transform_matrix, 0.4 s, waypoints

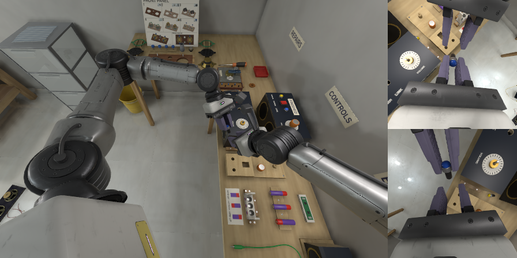R 445 164 203, 1 58 -82, 100 1 2, 28. L 443 227 214, 0 -70 -71, -100 -2 2, 16. Base. Camera 196 57 653, 27 43 -86, 84 -54 0
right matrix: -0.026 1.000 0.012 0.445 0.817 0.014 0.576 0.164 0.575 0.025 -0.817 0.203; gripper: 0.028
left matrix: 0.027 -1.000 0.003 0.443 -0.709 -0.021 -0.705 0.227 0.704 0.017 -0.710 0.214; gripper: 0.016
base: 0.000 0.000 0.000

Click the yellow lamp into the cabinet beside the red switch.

right matrix: -0.552 0.829 0.091 0.505 0.711 0.411 0.570 0.132 0.435 0.379 -0.817 0.191
left matrix: 0.514 -0.858 0.012 0.488 -0.709 -0.433 -0.556 0.248 0.482 0.278 -0.831 0.209; gripper: 0.000
